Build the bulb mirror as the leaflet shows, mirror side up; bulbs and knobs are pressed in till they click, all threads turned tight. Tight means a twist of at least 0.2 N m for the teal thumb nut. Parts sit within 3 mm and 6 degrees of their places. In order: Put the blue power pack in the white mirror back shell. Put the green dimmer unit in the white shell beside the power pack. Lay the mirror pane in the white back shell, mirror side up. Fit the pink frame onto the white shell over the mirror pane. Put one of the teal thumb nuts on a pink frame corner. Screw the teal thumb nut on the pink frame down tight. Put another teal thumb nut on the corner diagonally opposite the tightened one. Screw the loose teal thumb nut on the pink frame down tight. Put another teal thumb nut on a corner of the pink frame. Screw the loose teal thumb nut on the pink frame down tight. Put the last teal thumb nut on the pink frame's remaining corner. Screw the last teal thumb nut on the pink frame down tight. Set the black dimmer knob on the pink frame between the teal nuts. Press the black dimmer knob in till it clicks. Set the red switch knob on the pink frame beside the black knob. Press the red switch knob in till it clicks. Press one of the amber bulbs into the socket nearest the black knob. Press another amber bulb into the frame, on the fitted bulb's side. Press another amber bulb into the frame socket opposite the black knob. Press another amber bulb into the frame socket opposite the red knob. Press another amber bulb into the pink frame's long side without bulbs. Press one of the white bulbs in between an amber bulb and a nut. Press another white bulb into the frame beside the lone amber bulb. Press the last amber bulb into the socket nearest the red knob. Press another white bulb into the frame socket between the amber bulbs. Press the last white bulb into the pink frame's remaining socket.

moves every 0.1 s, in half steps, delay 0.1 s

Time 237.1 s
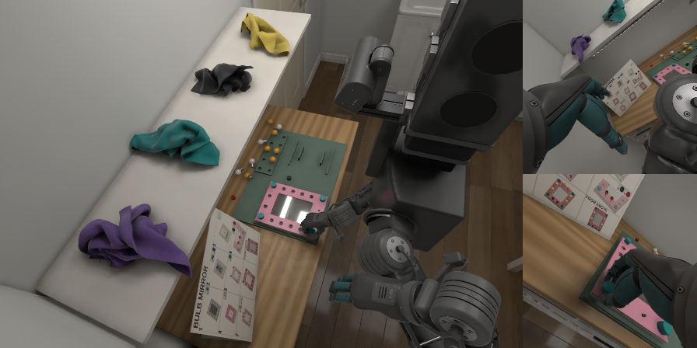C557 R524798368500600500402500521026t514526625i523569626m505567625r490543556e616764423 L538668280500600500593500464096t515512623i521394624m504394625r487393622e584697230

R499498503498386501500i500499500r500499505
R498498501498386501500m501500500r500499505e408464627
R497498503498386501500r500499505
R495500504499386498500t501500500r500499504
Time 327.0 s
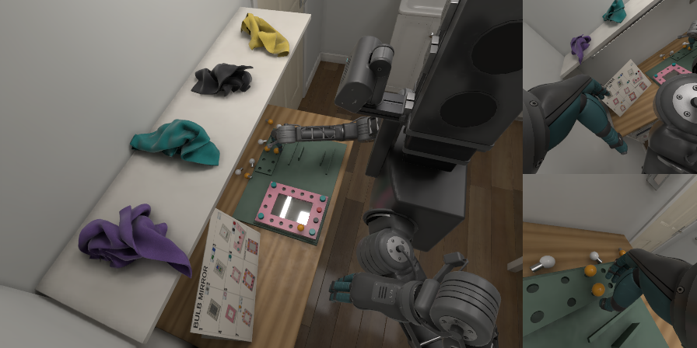C557 R492791478500600501468499595042t515518624i524575625m506575625r490540566e591754461 L538668280500600500593500464096t515512623i521394624m504394625r487393622e584697231

R498504501
R492516501
R485528501
R487532500
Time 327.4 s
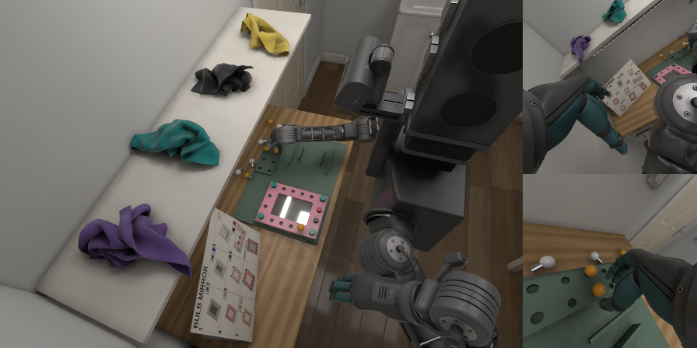C557 R492792478500600501468499595042t515518624i524575625m506575625r490540566e591754460 L538668280500600500593500464096t515512623i521394624m504394625r487393622e584697231

R494528500
R498518501
hold
R500500500
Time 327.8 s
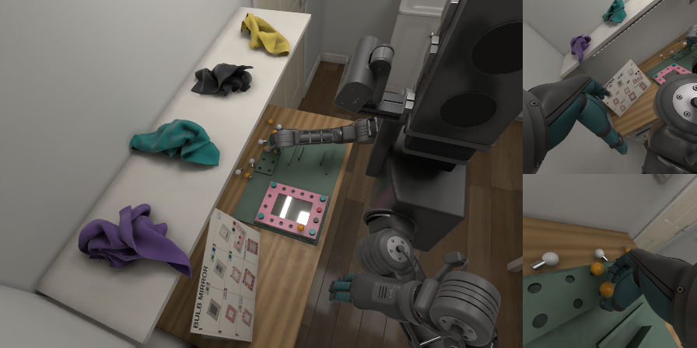C557 R490797478500600501468499595042t515518624i524575625m506575625r490540566e589755459 L538668280500600500593500464096t515512623i521394624m504394625r487393622e584697231

hold
Rt500505500i500495500m500495500
hold
Rt500505500i500495500m500495500
Rt500504500i500495500m500495500
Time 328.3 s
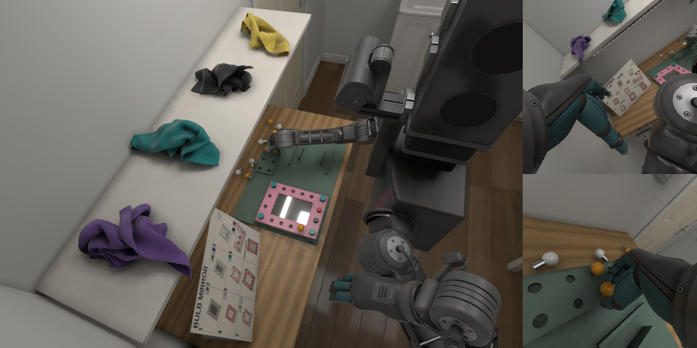C557 R490798478500600501468499595035t515522624i524571625m506572625r490540566e590755459 L538668280500600500593500464096t515512623i521394624m504394625r487393622e584697231

Rt500504500i500495500m500495500
Rt500504500i500495500m500495500
Rt500504500i500495500m500495500
Rt501500500i500495500m500494500
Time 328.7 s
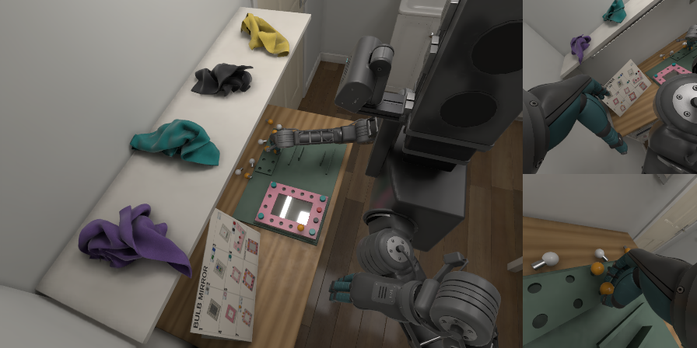C557 R490798478500600501468499595024t515526625i524565625m506566626r490540566e590755459 L538668280500600500593500464096t515512623i521394624m504394625r487393622e584697231

Rt501504499i500499499m500498499
Rt501510498i499498499m500497498r500500498
Rt501517495i499496498m500496497r500500497
Ri499494498m500494497r500500497
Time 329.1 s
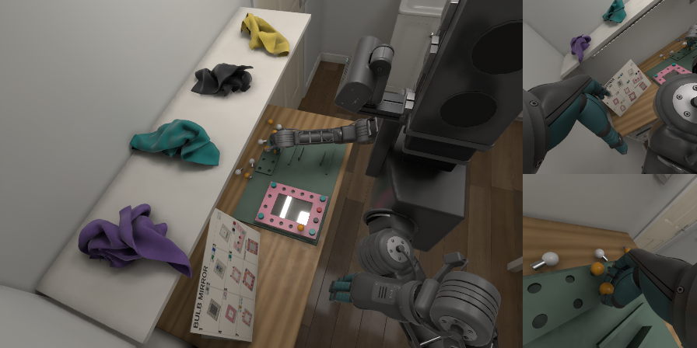C557 R490798478500600501468499595022t515527624i523564625m506564625r490540565e590755459 L538668280500600500593500464096t515512623i521394624m504394625r487393622e584697231

R500496500t500514496i499492498m500493497r500500497
R500474500m500492497r500500497
R499452496r500500497
R500448470500496500500t501513497r500500497
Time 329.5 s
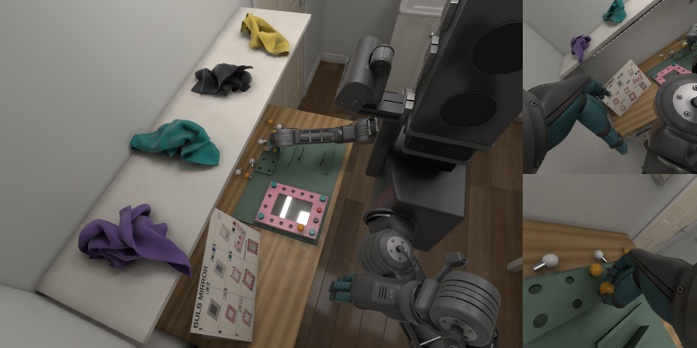C557 R490794478499600501468499595021t515529624i524564625m507564625r490540561e589755459 L538668280500600500593500464096t515512623i521394624m504394625r487393622e584697231

R501460438499494498500e494502494
R502476399499490498500r500501497
R500484377500488500500
R503492363500486500500
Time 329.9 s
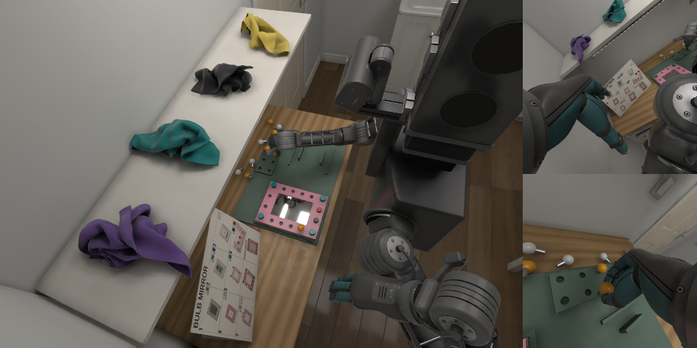C557 R490787466500600501464499593021t515528624i524564625m507564625r490541558e588755457 L538668280500600500593500464096t515512623i521394624m504394625r487393622e584697231

R503496363500486500500r500501499
R502498365500486500500e480514452
R501498363497486499500e478510451
R501500363499486498500e476510445
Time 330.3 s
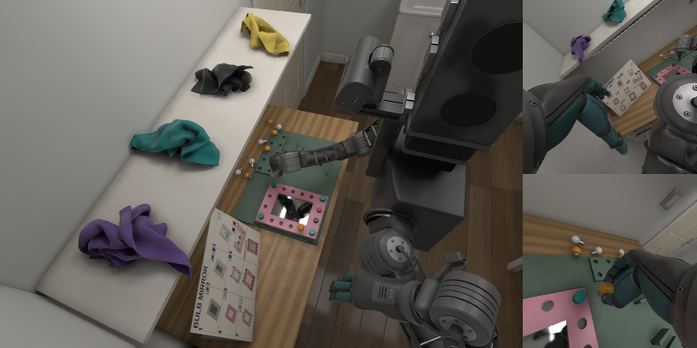C557 R490786434499600501454499589021t515528624i524564625m507564625r490542556e585759447 L538668280500600500593500464096t515512623i521394624m504394625r487393622e584697230

R503500363500486500500e475508437
R503500363500484500500e474506435
R502500365498486501500e474502433
R501500368498486501500e473500431
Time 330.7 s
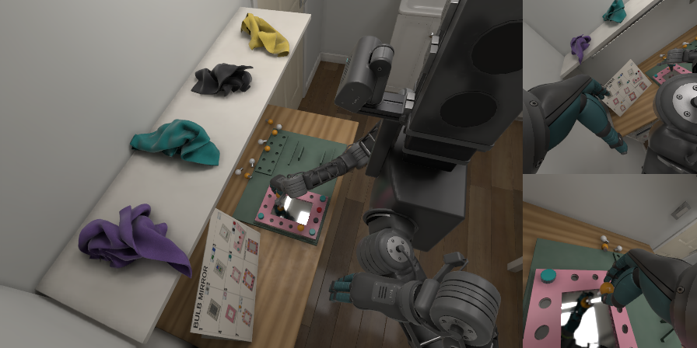C557 R491786408499600501446499584021t515528624i524564625m507564625r490542556e580761434 L538668280500600500593500464096t515512623i521394624m504394625r487393622e584697231

R502502378497486499500e467494444
R501516410499490498500e467490474
R501528449500494500500e475490496
R501522480e489494504
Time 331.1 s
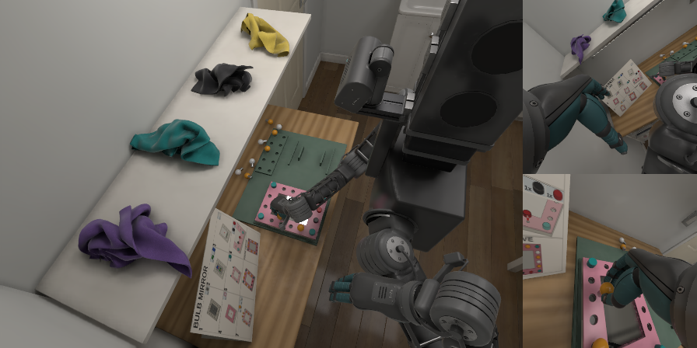C557 R491788382500600501438499579021t515528624i524564625m507564625r490542556e573759423 L538668280500600500593500464096t515512623i521394624m504394625r487393622e584697230

Re497498503
R500500500
hold
hold
R498504501t502515496m499494498r500501499e493498505
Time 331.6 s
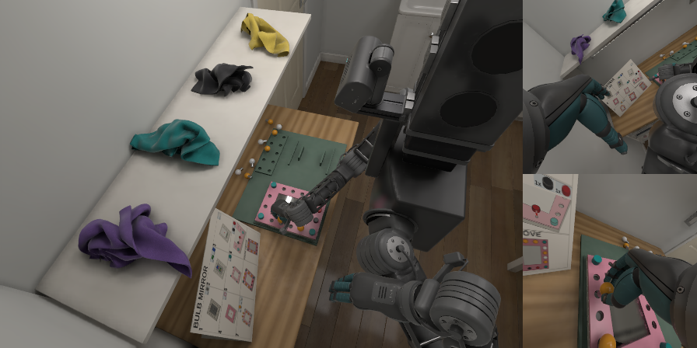C557 R491790381499600500438499578021t515528624i524564625m507564625r490542556e572759424 L538668280500600500593500464096t515512623i521394624m504394625r487393622e584697231

R497506499501500497500e488496507
R498508501e491496505
R500510500
R502512499
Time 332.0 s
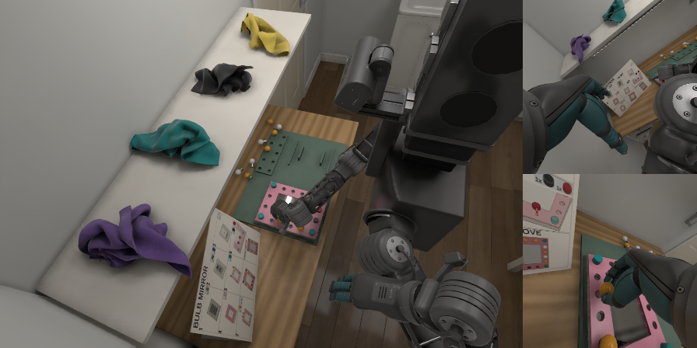C557 R491791381500600501438500578021t515528624i524564625m506564625r490543555e570758425 L538668280500600500593500464096t515512623i521394624m504394625r487393622e584697230

R500510500
R500510500
R500510500
R500510500
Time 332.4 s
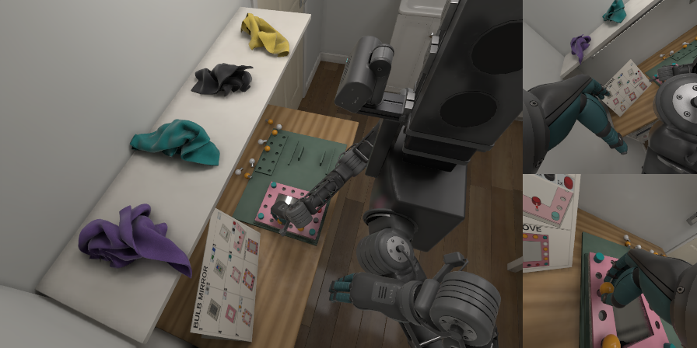C557 R491793381501600501438500578021t515528624i524564625m506564625r490543555e571758425 L538668280500600500593500464096t515512623i521394624m504394625r487393622e584697230

R500510500
hold
hold
hold
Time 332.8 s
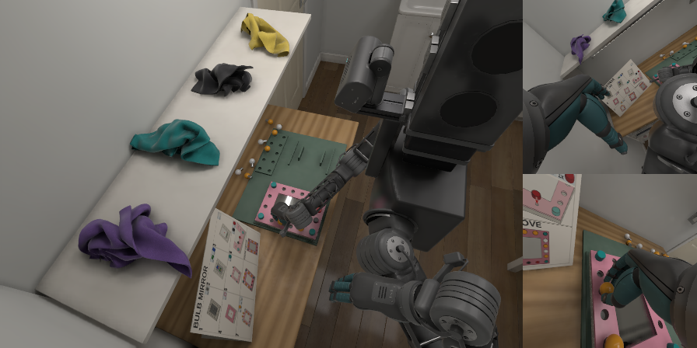C557 R491795381501600501438500578021t515528624i524564625m506564625r490543555e571759424 L538668280500600500593500464096t515512623i521394624m504394625r487393622e584697231

R498508501t502516495i499492497m500493497
R498516501t502517495
R500520500
R503524501i499492498m500493498
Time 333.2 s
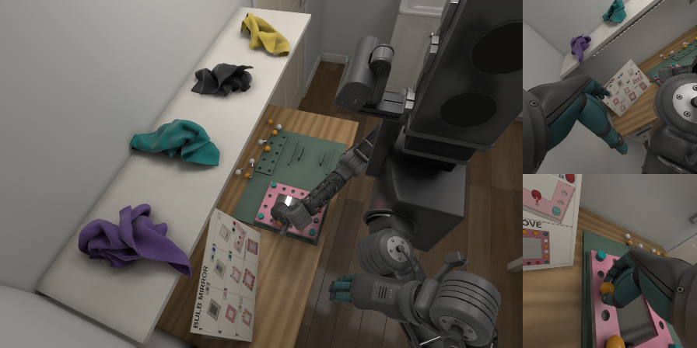C557 R491796381500600501438500578021t514528624i524563625m506563625r490543555e571759424 L538668280500600500593500464096t515512623i521394624m504394625r487393622e584697231

R503524503
R503520503
R503508503
R503494503
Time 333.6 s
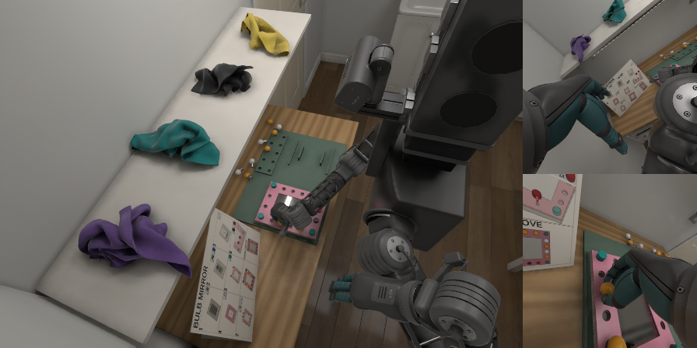C557 R491796381500600500438500578021t514527624i524563625m506563624r490543555e571759424 L538668280500600500593500464096t515512623i521394624m504394625r487393622e584697231

R503494501
hold
Rm500492496
hold
Rt501513497i499494499m500494498
R500496500t500504499i500498499m500498499
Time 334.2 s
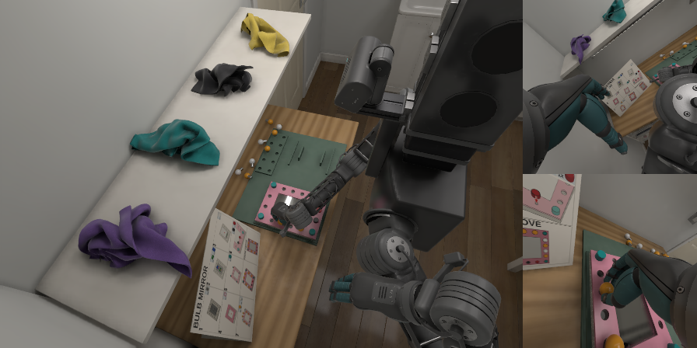C557 R491795381501600501438500578020t515528624i524563625m506563625r490543555e571759424 L538668280500600500593500464096t515512623i521394624m504394625r487393622e584697230

Rt500499500i500501500m500501500
Rt500497500i500503500m500503500
Rt500495500i500505500m500505500
Rt500490500i500510500m500511500r500498504
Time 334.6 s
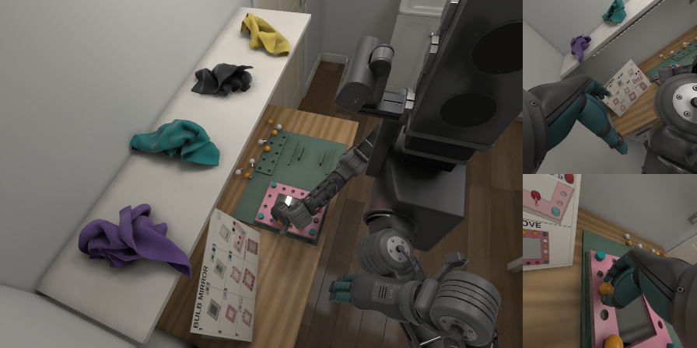C557 R491795381500600501438500578025t515526624i524566625m506565625r490543555e571759424 L538668280500600500593500464096t515512623i521394624m504394625r487393622e584697230

Rt500493500r500497506
Rr500497507
Rr500499506
Rr500500504
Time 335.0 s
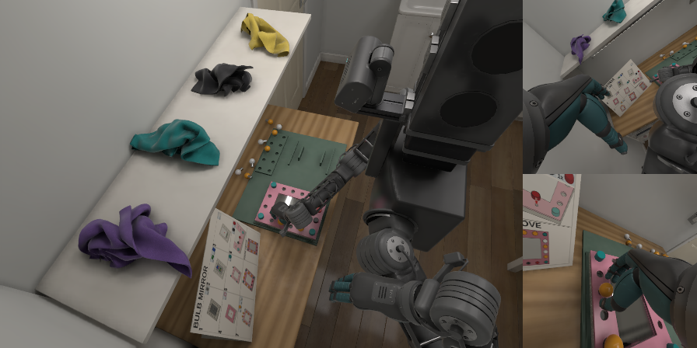C557 R491795381500600501438500578042t514518624i524575625m506575625r490540562e571759424 L538668280500600500593500464096t515512623i521394624m504394625r487393622e584697230

Rr500501503
hold
R500494500r500500501
R499472503
R498452511e487494511
